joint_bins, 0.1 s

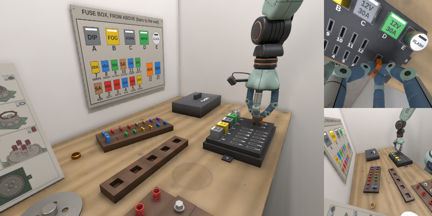R joints 52 18 128 12 31 39, 214 -299 68, 0 0 -100, -20 -98 0, 3, tips 0 -13 146, 5 5 144, -5 6 144. Torso joints 273. Base. Camera 241 308 282, 44 -84 -31, -89 -45 -4

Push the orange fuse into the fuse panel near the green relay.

128 129 128 129 126 127 38 128 128 128 128 128 128 128 128 128 128 128 128 128
